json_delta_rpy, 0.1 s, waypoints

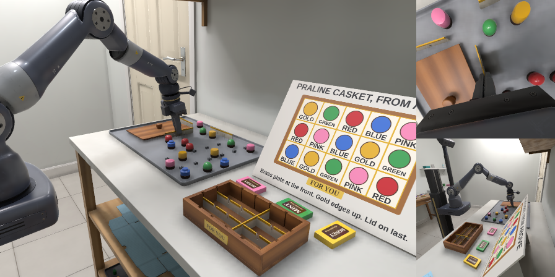R 681 121 30, 18 -2 -98, -13 -99 0, 1. Base. Camera 9 -754 393, 65 68 -34, 72 -69 1

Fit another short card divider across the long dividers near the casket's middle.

{"arm": {"position": {"x": -0.8, "y": -1.9, "z": 15.8}, "rotation": {"roll": -0.2, "pitch": 0.3, "yaw": 0.0}, "grip": 0.00}, "base": {"forward": -0.2, "left": 0.1, "turn_left": 0.0}}
